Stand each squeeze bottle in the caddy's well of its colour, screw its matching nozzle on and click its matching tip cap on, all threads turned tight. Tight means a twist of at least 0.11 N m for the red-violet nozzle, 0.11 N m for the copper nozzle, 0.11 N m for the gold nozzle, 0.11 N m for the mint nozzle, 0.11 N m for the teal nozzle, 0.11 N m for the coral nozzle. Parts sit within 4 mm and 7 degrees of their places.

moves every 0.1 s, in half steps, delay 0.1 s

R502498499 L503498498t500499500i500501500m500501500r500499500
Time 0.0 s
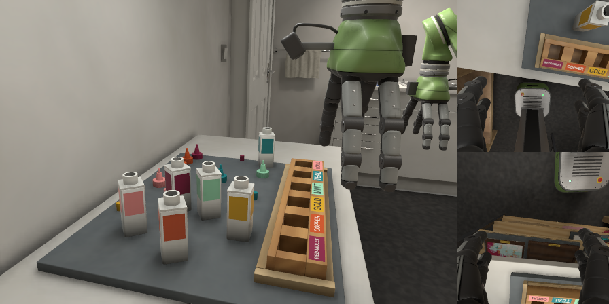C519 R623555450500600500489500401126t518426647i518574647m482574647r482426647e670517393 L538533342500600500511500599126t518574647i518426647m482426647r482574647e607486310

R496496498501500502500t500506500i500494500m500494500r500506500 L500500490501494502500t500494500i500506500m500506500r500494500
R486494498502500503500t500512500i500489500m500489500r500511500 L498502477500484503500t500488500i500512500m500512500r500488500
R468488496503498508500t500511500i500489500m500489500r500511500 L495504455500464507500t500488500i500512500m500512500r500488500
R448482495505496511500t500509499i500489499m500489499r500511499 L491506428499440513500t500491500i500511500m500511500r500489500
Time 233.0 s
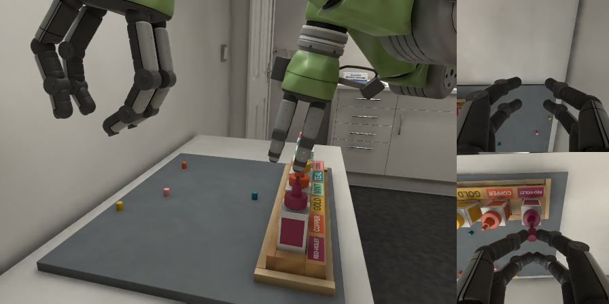C519 R523541363480598503475498403008t518488646i518511646m482506644r482494644e591512404 L471518326475597498405476519033t518524647i518476647m482476646r482524647e554494335

hold
hold
R501500501t500510496i500488495
R501504501
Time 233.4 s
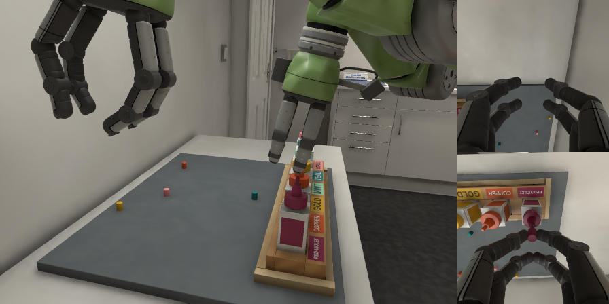C519 R523542363480598503475498403008t518488646i518511646m482506644r482494644e591513404 L471518326475597498405476519033t518524647i518476647m482476646r482524647e554494334

R503510500
R503512500
R504514502
R503512503
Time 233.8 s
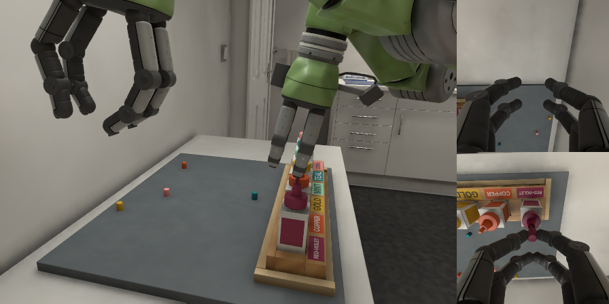C519 R523544362480598503475498403007t518488646i518512646m482506644r482494644e591514404 L471518326475597498405476519033t518524647i518476647m482476646r482524647e554494334

R503510503
R501506501
R503504500
Re503478500
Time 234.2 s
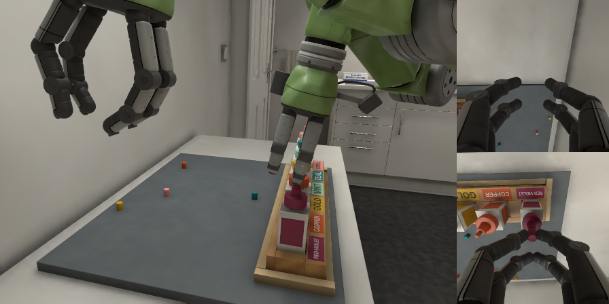C519 R523546362480598503475498403007t518488646i518512646m482506644r482494644e592515404 L471518326475597498405476519033t518524647i518476647m482476646r482524647e554494334

hold
Re501482501
hold
Re500486500
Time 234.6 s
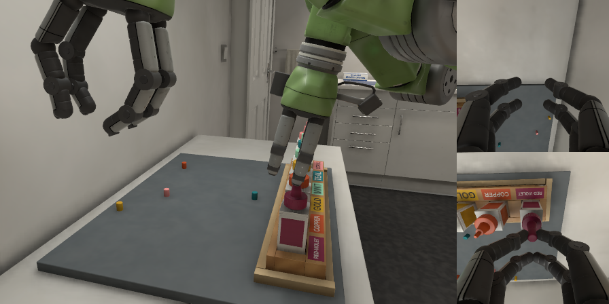C519 R523546362480598503475498403007t518488646i518512646m482506644r482494644e592515405 L471518326475597498405476519033t518524647i518476647m482476646r482524647e554494334

Re500488500
Re499488501
R504498504
Re501488501
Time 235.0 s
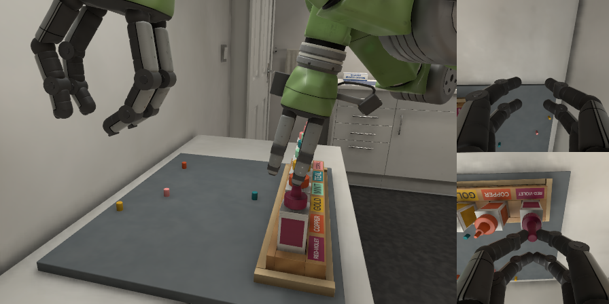C519 R523546362480598503475498403007t518488646i518512646m482506644r482494644e592514405 L471518326475597498405476519033t518524647i518476647m482476646r482524647e554494334

hold
hold
hold
R501500501500500500500t500505498i500494498m500496499r500504499
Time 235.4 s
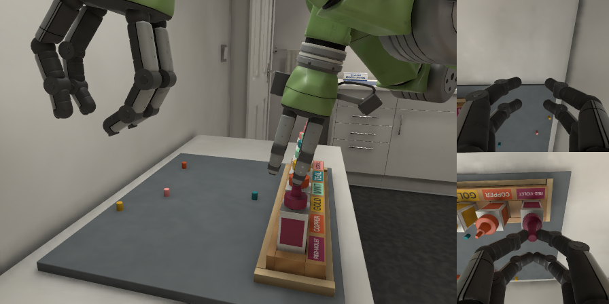C519 R523546363480598503475498403007t518488646i518512646m482506644r482494644e592514405 L471518326475597498405476519033t518524647i518476647m482476646r482524647e554494334

R501500501500498500500t500499500i500499500m500499500r500501500
Ri500501500m500501500r500499500
R504498502500496500500t500498500i500501500m500502500r500498500
R504498502500496500500t500498500i500502500m500502500r500498500
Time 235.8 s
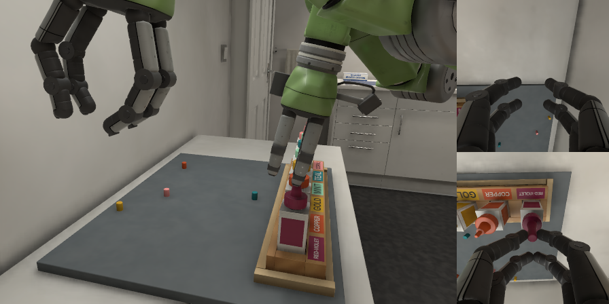C519 R523546363480598503476498403011t518486647i518513647m482507645r482493645e592514405 L471518326475597498405476519033t518524647i518476647m482476646r482524647e554494334

R503500500500496500500t500497500i500503500m500503500r500497500
Rt500492500i500508500m500511501r500489501
R501496501500496500500t500489500i500512500m500516501r500484501
R504484502m500515502r500485502
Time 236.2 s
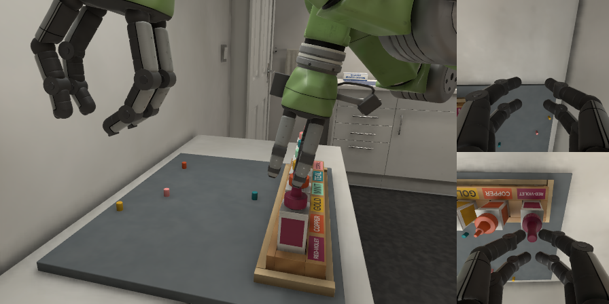C519 R523546362480598503478498402021t518481647i518518647m482513645r482487645e592514405 L471518326475597498405476519033t518524647i518476647m482476646r482524647e554494334

R503472503r500490501
R494466514500500503500
R479468530501500504500m500502500
R458482555501498507500
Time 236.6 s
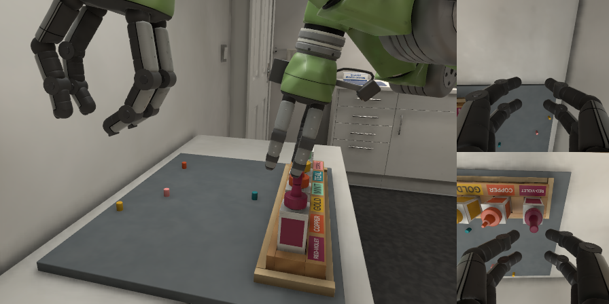C519 R522541364479598502480498402036t518474647i518526647m482525647r482474647e592511405 L471518326475597498405476519033t518524647i518476647m482476646r482524647e554494334

R438498577501498510500
R426516591502498511500e479516536
R422526595504498513500e480514538
R422534592504498513500
